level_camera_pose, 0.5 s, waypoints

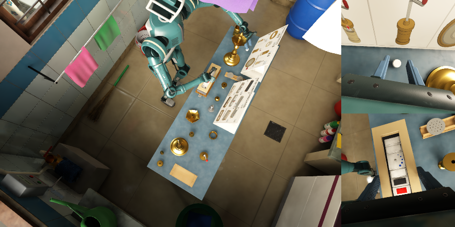R 235 1599 838, 26 85 45, 87 0 -50, 89. L 610 1624 1155, 41 84 -35, -65 0 -76, 42. Base. Camera 2437, -6 95 31, 100 6 0
R559900460526585545587500450089 L652906539541584465435500424042 B500500500

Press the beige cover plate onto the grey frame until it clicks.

R559905459526585545587500450081
